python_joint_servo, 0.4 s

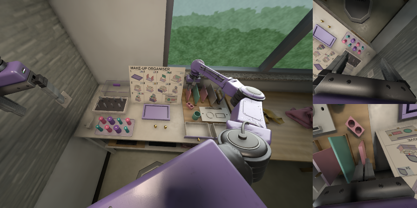R joints 59 66 115 69 -70 -99 60, 529 -527 118, 0 0 -100, 48 87 0, 7. L joints 151 45 56 102 -9 -117 86, 438 207 469, 0 0 -100, 0 100 0, 94. Torso joints 784. Base. Head -26 54. Camera 116 -32 730, 52 -25 -81, -43 -90 0
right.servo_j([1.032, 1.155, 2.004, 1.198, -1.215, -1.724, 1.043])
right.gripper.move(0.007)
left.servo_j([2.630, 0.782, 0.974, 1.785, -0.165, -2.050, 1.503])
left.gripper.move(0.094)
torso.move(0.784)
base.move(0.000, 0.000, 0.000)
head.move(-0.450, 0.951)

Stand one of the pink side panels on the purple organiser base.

right.servo_j([0.992, 1.333, 2.046, 1.530, -1.143, -1.781, 1.229])
right.gripper.move(0.000)
left.servo_j([2.631, 0.783, 0.974, 1.787, -0.165, -2.051, 1.504])
